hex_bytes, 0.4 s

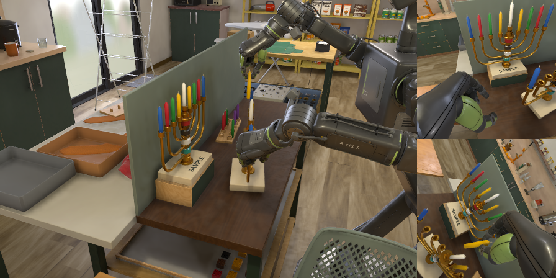R 131 324 1102, -5 98 20, -98 -1 -20, 0, tips 15 37 124, 16 58 125, 6 45 63, -10 42 56, -22 42 51. L 120 470 831, 12 86 49, 97 0 -23, 20, tips 15 -23 124, 15 -71 126, 7 -43 74, -10 -40 66, -22 -39 60. Base. Camera 1542, 0 45 89, 100 0 0

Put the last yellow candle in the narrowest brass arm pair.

98F7C8B86800800800FFB8008008008008008008008008008008008008008008008047F6805800800800CC8800800800800800800800800800800800800800800800800800800
